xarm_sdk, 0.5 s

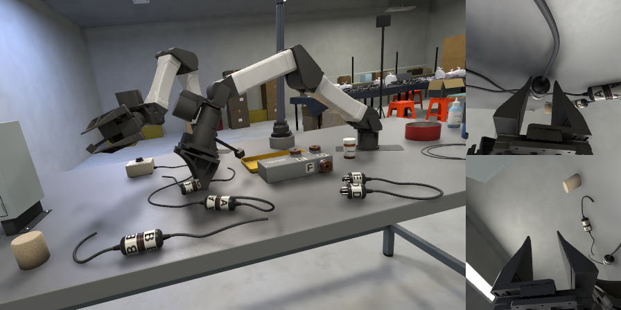R 556 -351 167, 93 36 -5, -15 26 -95, 50. L 443 -129 16, 45 -28 -85, 65 75 10, 42. Camera 977 197 250, -89 -38 -26, -36 92 -12
right.set_servo_cartesian([556.0, -351.0, 167.2, -93.1, 17.2, -69.5])
right.set_gripper_position(564)
left.set_servo_cartesian([442.5, -128.6, 15.8, 173.6, 31.3, 135.9])
left.set_gripper_position(471)

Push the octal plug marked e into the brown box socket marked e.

right.set_servo_cartesian([556.0, -350.9, 167.1, -93.1, 17.2, -69.4])
left.set_servo_cartesian([433.9, -122.6, 34.6, 173.5, 30.5, 136.0])
left.set_gripper_position(643)
